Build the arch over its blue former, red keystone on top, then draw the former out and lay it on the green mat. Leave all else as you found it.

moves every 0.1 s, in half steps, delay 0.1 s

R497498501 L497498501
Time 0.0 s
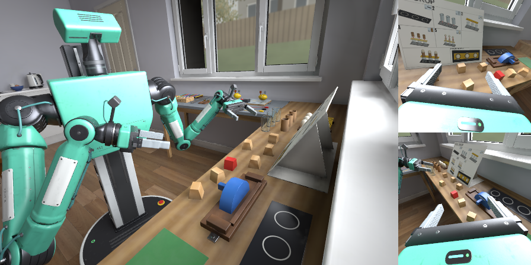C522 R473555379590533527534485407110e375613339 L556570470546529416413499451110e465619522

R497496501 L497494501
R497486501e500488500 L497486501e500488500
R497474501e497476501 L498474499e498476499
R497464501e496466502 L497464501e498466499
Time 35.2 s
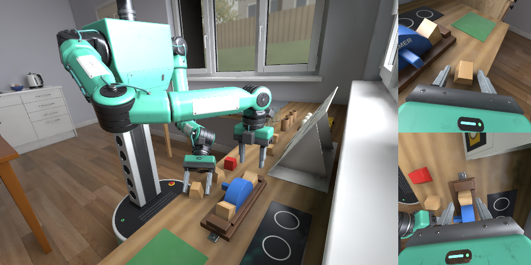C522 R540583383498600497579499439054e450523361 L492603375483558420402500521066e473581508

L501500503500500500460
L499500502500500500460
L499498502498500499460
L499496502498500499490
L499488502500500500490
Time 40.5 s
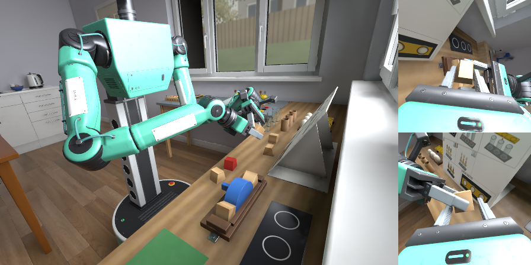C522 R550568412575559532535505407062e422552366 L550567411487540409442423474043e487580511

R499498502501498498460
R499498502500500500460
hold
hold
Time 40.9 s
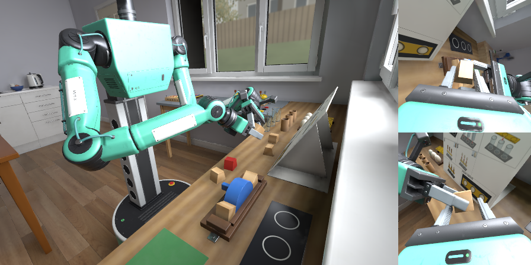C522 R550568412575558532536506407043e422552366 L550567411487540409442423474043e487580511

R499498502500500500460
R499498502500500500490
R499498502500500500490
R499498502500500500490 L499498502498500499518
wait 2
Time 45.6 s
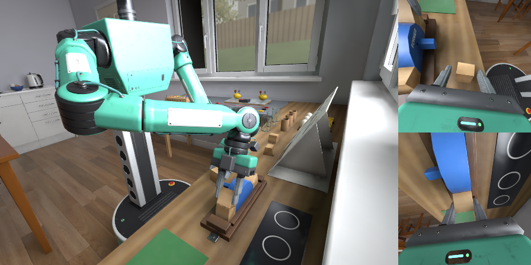C522 R514589349475591467579500439039e438519351 L512601397440566454439500579064e506574506

R501498503500500500515 L501498503498498499460
L501498503498498499460
L499498502500500500460
L500498500500500500461
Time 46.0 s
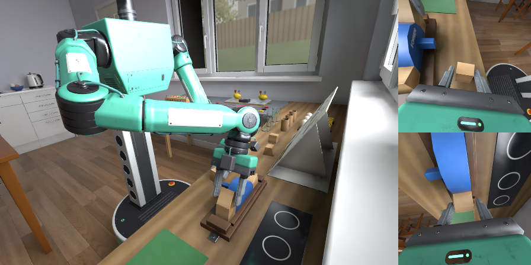C522 R514589349475591467579500439054e438519351 L512601397441566454438500579039e505574507

R499496502 L499496502
R503482507 L499488502
R508462514 L499476502
R517438527502504501500 L501458503
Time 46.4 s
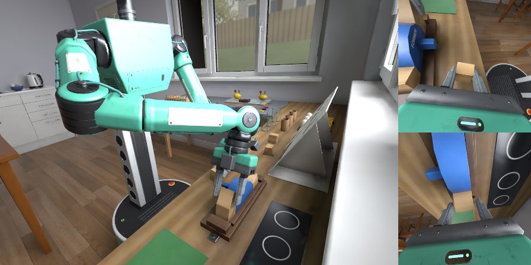C522 R515586350475591467579500439054e439518351 L512599397441566454438500579039e506574507

R521426539504508500508 L503446507498500499500e506496494
R519438549513516501500e531470507 L510442515491498495500
R513460555521524504500e533466508 L513446524483494490500
R512472557523528505500e534462509 L519456530479492488500
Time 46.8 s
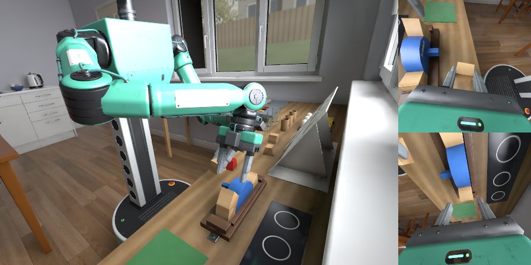C522 R518574357472593474575504434062e443513352 L513590398442566451438503578039e506574508

R511478556524530503500e528466508 L521464534478492486500
R511478556524530503500e520486510 L521470534478490486500
R511478556524528503500e517494510 L520470533478490486500
R511478556524528503500e514492508 L521470531479492485500
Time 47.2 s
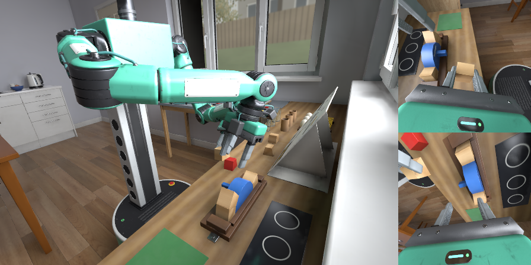C522 R521569371466594501556521420062e449506354 L518581406455562436434525571039e503578522

R513478555524528503500e511498509 L522470532479492485500
R513478555524528503500 L521472534478492486500
R512480554524528503500 L520472533478492486500
R512480554524530503500 L520470533478490486500
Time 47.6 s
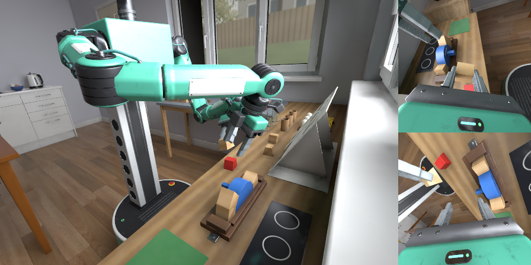C522 R524565382467592522540535415062e450506355 L523575412464556425433541562039e501579530

R512480554526530504500 L520472533478490486500
R514480553525528501500 L521474534479492485500
R514482553525528501500 L521474534479492485500e473504537
R514484553524528503500 L520476533478490486500
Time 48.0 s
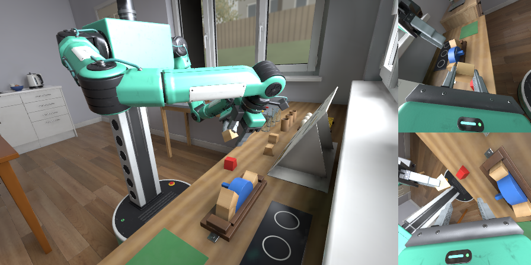C522 R527560393472584546520552417062e450511356 L528569420476546415435558550039e496580541

R514484553524528503500 L520476533478490486500
R514484553524530503500 L521476534478492486500
R515484552524530503500 L521478534477492484500
R515486552525528501500 L519480535477490484500
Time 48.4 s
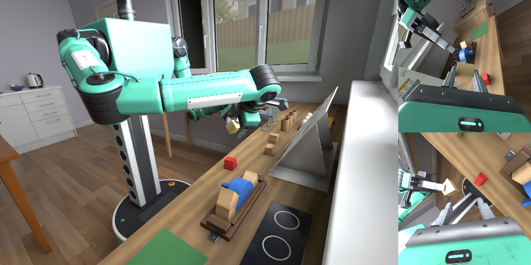C522 R531557406484572568499568427062e447519357 L533563428487531406440573532039e488581552

R515488552524528503500 L519480535478490486500
R517486550526528504500 L520480536478490486500e467500524
R518486551527530502500 L520482536479492485500e466500521
R517490550524530503500 L519482535479492485500e470500519
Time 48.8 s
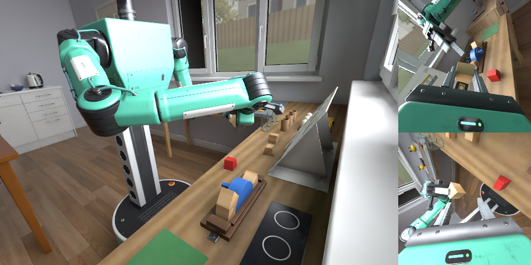C522 R535554417499557582483581443062e443527358 L538560436497516401447584515039e481580558

R518488548524528503500 L519482535478490486500
R518488548524528503500 L520482536478490486500
R518488548525528501500 L520482536478492486500
R517490545522528502500 L515484533479492488500
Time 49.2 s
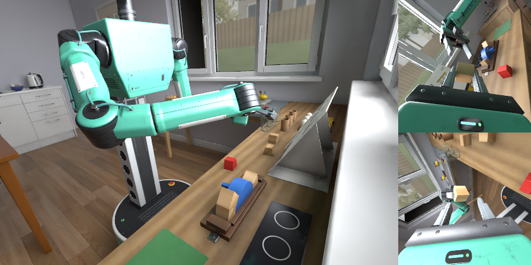C522 R540552428517542589471589464062e438535361 L542556444505500400457590498039e474580561

R515490542520526503500 L512486526483494490500
R510490530516520500500 L507488519489496491500
R505494519512512500500 L504492512492496493500
R501496510507506500500 L503496507
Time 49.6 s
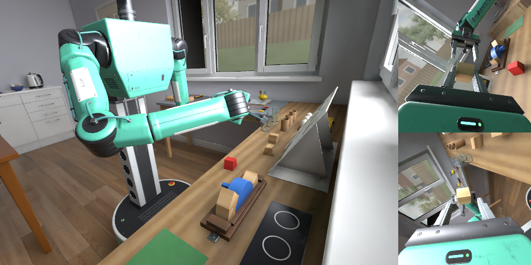C522 R543550436531529590465592482062e435541363 L545553449508489401464592486039e469581560

hold
hold
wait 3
L496498500
L494498499
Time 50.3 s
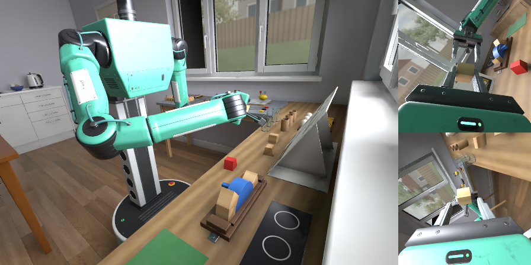C522 R543550436533527590465592485062e435542363 L545553450509487401465592485039e468581560

hold
hold
hold
R503502514500502500500
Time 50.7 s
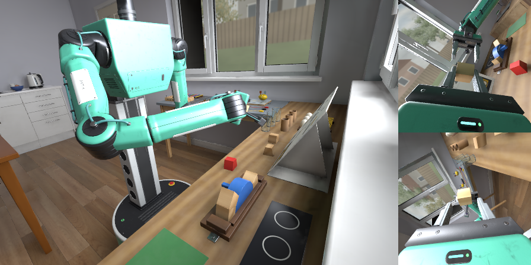C522 R543550436533527590465592485062e435542363 L545553450509487401465592485039e468581560

R508506526500504500500
R511508540
R514510546
R511510540
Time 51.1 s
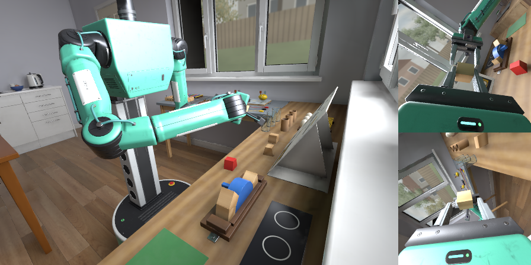C522 R546552444534527590464592485062e438543367 L545553450509487401465592485039e468581560

R508506526
R502502513
hold
hold
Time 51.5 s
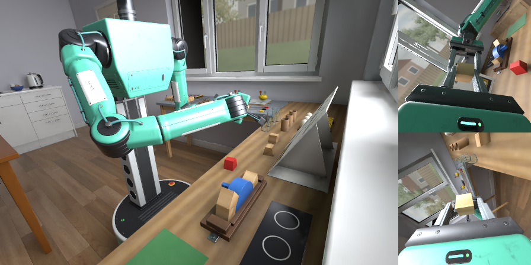C522 R547554448534527590464592485062e440544368 L545553450509487401465592485039e468581560

R497498501500502500460
R497498501500502500460
R498498499500500500460
hold
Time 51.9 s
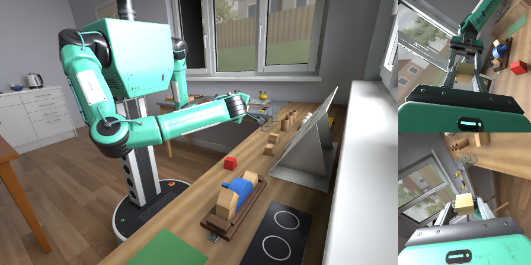C522 R547554448535528590464592486062e440544368 L545553450509487401465592485039e468581560

hold
hold
R499498502499500497460
R499498502499500497490
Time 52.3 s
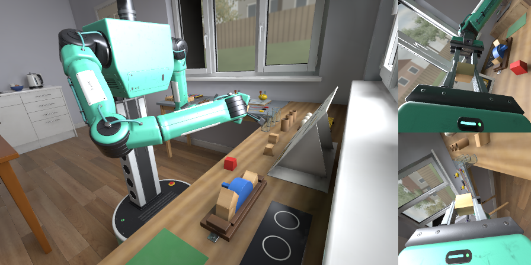C522 R547554448535527590465592486039e440544368 L545553450509487401465593485039e468581560

R497498501500500500490 L498498499499500502519
R497498501500500500490
hold
hold
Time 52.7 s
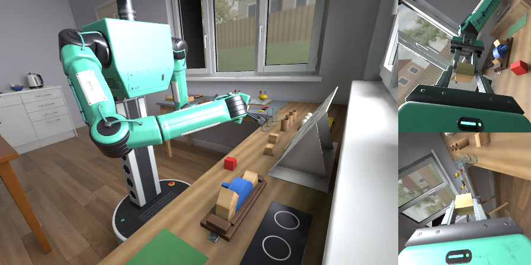C522 R547554448535527590465592485039e440544368 L545553450509487401464592485058e468581560

R498496499 L498498503
R494492487 L496500518
R487490471 L495504535501500498500
R478488452495496497500 L495508555505502496500
R474488435491492492500 L497510563511504493506
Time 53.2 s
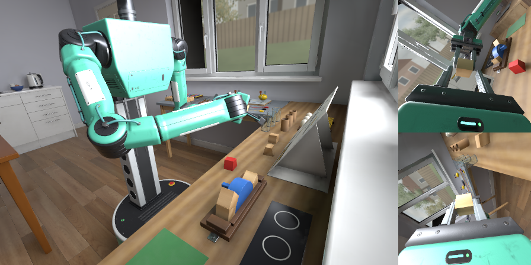C522 R546552443535528590465592485039e437542365 L545554455509488401465593485058e466579565

R481494442486486489500 L503512534519506488500
R488506458481482486500 L510514499525508482500
R492512463478480482500 L515514483529508480500
R492512463476480481500 L515514483529508480500
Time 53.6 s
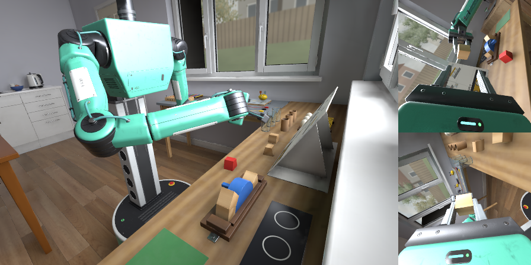C522 R542552432528536589476592470039e436538361 L546557460503503400475597502064e476576573

R490512463475482483500 L512512484529508480500
R490510463475482483500 L512512484530508481500
R492510463478480482500 L514512485530508481500e571484499
R494512464478480482500 L516514486529510480500e568486492
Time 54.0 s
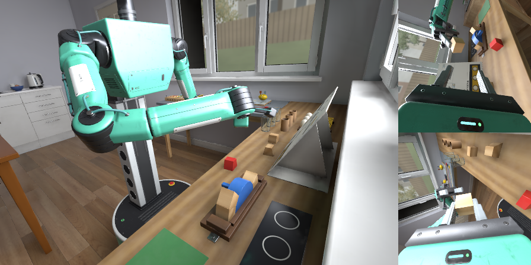C522 R541555423521548585495587451039e438533359 L550560456500525403490596525064e491572576

R492514463475480483500 L515516483529510480500
R492514463475480483500 L514516485530508481500
R492514463477482484500 L516516486531508479500
R493516461478482482500 L516518486530508478500
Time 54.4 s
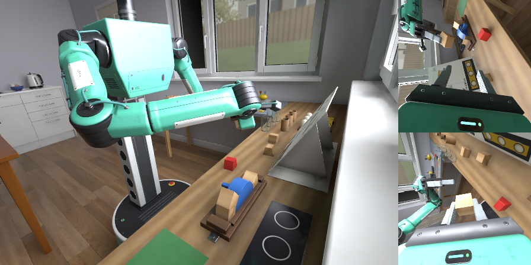C522 R540559415516561578514577438039e439529357 L553564453498546411506588546064e506568574

R494516459476480481500 L516518486529508480500
R493518461475480483500 L514518488529508480500
R492520463477482484500 L516520489530508481500e549488466
R493520461478482482500 L516520489530508481500e547488461
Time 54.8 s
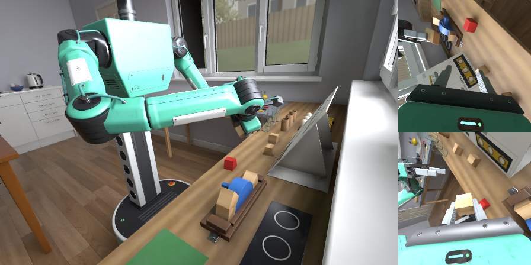C522 R539563406514572568534561429039e438526355 L558569450502565424522574564064e517565568

R493522461478480482500 L517520487529510480500e544488462
R493524461477480484500 L517522487529510480500
R493524461475482483500 L517524487529508480500
R496524460475482483500 L516524489529508480500
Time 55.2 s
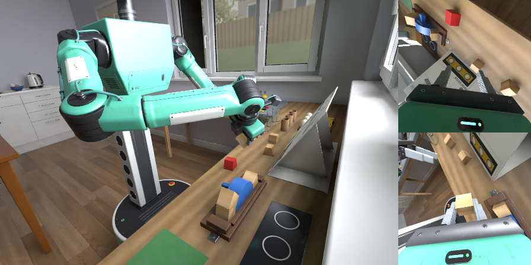C522 R538568398514580559549546426039e437524353 L561574447507578438535556575064e524563563

R496524460478480482500 L518524490530508481500
R495524462478480482500 L519524488530508481500
R496524460475482483500 L519522488529508480500e526492450
R496524460475482483500 L518522490529508480500e520492451
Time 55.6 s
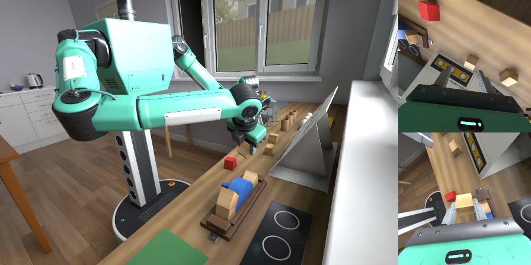C522 R538574388519588545567522429039e434523351 L567580444518589459547529583064e533559551

R494522464479482485500 L518520490529508480500e521490454
R496520467482484484500 L517518492525508482500e520490459
R498514476486488489500 L511514493519506488500e514494466
R498508485490492494500 L507508497512504491500
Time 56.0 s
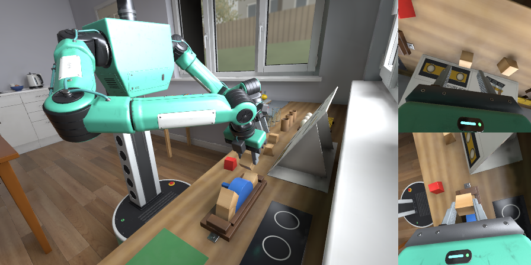C522 R537580380524591533577503436039e431523350 L571585442528593476555505583064e537557543

R497502493495496497500 L503502499
L500498500501500498500
R499498502 L497498501
hold
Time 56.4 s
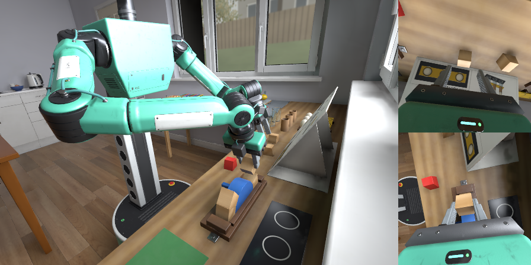C522 R537580379525592531579499438039e431523349 L572586441531593479556500583064e538557542

hold
hold
R497508501 L502514497500498500500e509492496
R496518500501502498500 L508534491e514488497
R495526497 L513552489500498500500e504496493
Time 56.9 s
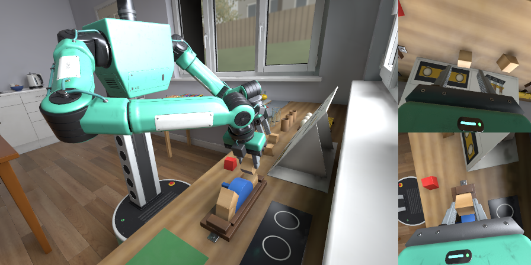C522 R537582379525592531578499438039e430524350 L572588441531593479555500584064e539555542

R496526495 L512558491500498500500e493508489
R497520498 L509548494
R496512500 L505530496
R497506501 L501512498
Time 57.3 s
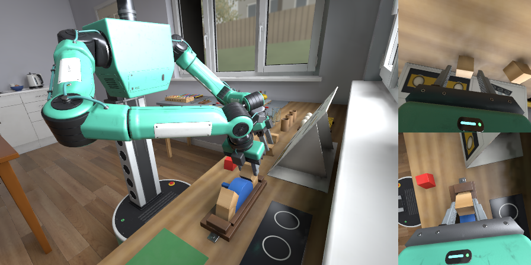C522 R537587378526591531578499437039e430526350 L575599439531593480554500584064e538557541

hold
R497498501
R497498501500500500515 L500498500500500500460
L500498500500500500460
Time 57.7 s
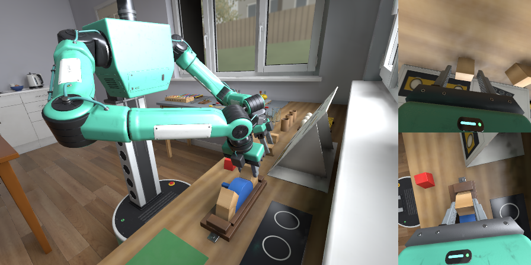C522 R536588378526591531578499437039e430526350 L575601439531593480554500584064e538557540

L497498501500500500460
L497498501500500500461
L499496502
R497490498 L499480502
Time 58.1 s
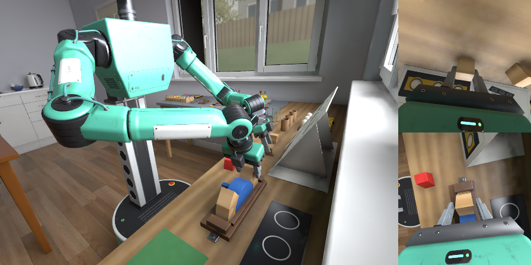C522 R536588378526591531578499437054e430526350 L575601438531593480554500584039e538557540

R493482496 L497460501
R491470492 L488438493499496506500
R488462488 L478428486498492515500e510492471
R485450486499502497500 L465438476497490524500e502500459
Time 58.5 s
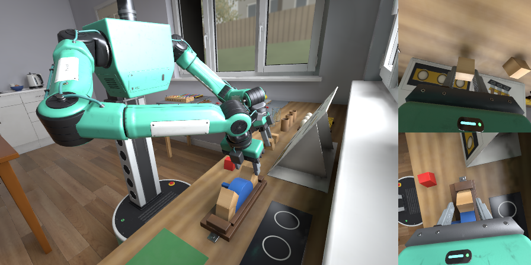C522 R535583376526591531578499437054e428524349 L573591437528594480552503585039e540555540

R478444489500502496508 L452458471496488533500
R474446501501504491500 L449466469495486535500
R471452513502508485500 L451466468495484535500
R470460522503510480500 L451466468495484535500e503494460
